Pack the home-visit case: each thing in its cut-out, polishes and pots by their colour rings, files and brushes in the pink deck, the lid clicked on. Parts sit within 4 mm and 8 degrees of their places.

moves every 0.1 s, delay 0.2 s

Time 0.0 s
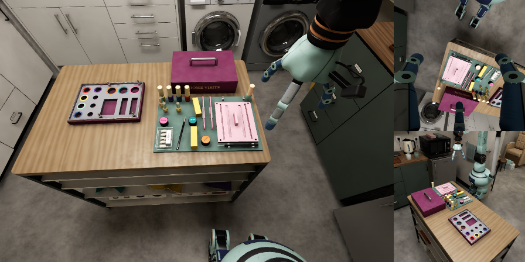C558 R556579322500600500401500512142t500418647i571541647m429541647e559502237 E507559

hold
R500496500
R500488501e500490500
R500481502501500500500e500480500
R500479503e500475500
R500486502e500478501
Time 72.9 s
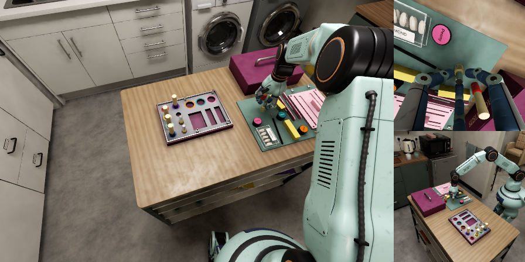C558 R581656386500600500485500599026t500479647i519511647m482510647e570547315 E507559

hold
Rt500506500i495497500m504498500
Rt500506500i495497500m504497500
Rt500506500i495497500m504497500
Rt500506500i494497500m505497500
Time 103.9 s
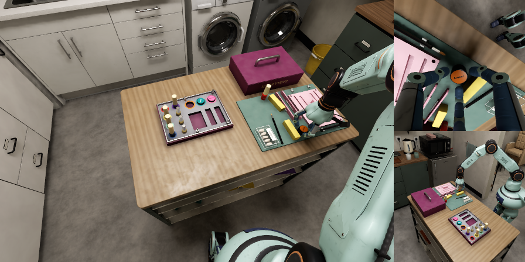C558 R618663357500600500405500468045t500470646i526515647m473515647e589539303 E507559

hold
Rt500505500i496498500m505498500
hold
Rt500505500i496498500m505498500
Rt500505500i496498500m504497500
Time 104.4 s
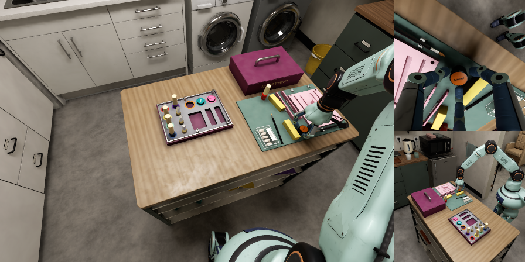C558 R618664358500600500405500468038t500473647i524514647m476514647e590540304 E507559

Rt500505500i496498500m504497500
Rt500499500i496497500m500499500
Rt500504498i496497498m505497497
Rt500509496i490494495m511493494
Rt500513495i487493493m516491493
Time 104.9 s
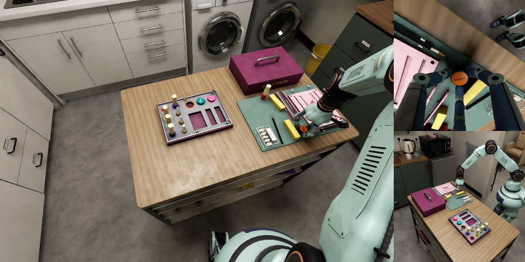C558 R618664358500600500405500468034t500475647i521512647m478513647e590540304 E507559

Rt500510496i490494495m512493495
R500498500
R500491500
R498484501
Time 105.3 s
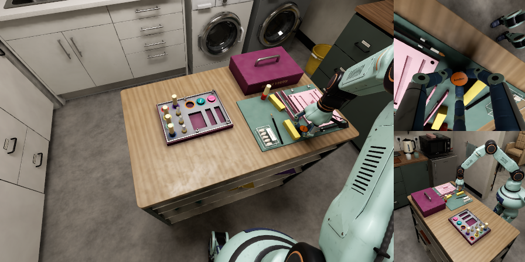C558 R618663358500600500405500468031t500477646i520511646m480512646e590539304 E507559

R486479504500499500500
R473477508
R461481512499498500500
R454487514499496500500
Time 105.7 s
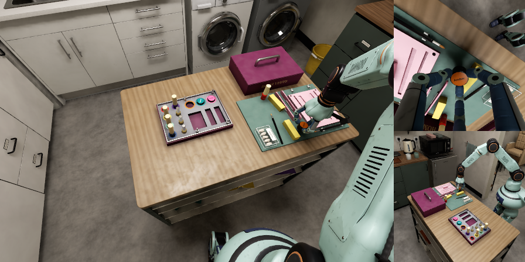C558 R612655359500600501406500467031t500477646i520511646m480512646e585534301 E507559

R451491515500495500500
R451493514500494501500
R450495514500493501500
R451496515500493500500t500510496i489494495m511491495
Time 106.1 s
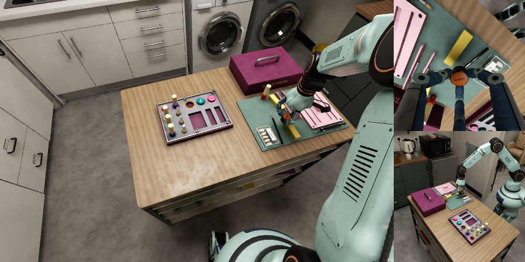C558 R594650365501600500408500462031t500477646i520511646m480512646e577532302 E507559

R449497515500493500500
R450498515500493501500
R451499514500492501500t500511496i489493495m513491494
R450499515500492501500i488493494m514491493
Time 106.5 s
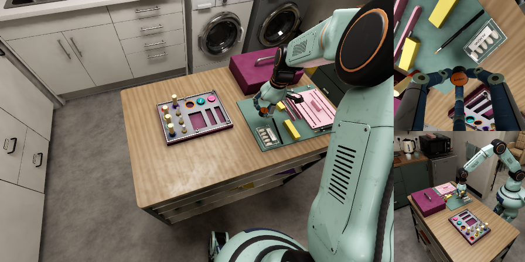C558 R572649371501600500412501452031t500477646i520512646m479512646e566532304 E507559

R451499515501493501500
R450500514500492501500t500512495i487492494m515490493
R450501515500492500500
R450502515500492500500
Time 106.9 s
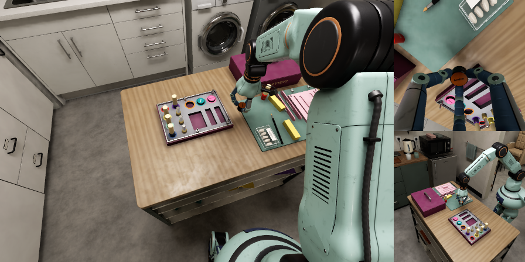C558 R547648378500600500420500441031t500477646i520511646m479512646e553536308 E507559

R450502514501493501500
R450503514501493501500
R451505514500494501500t500513495
R450506515500494500500t500514494i486492493m516489492
